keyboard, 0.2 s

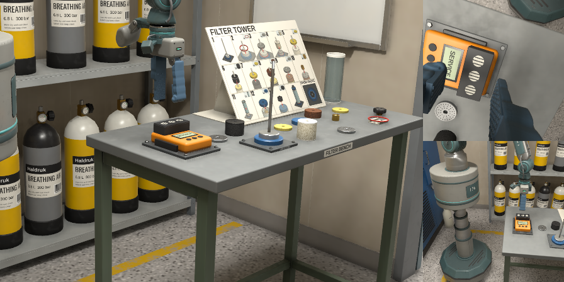R -112 384 1743, 0 100 0, -73 0 69, 54. Base. Camera 511, 1 28 96, 100 -4 0

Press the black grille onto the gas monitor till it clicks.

> a10 r18 s4
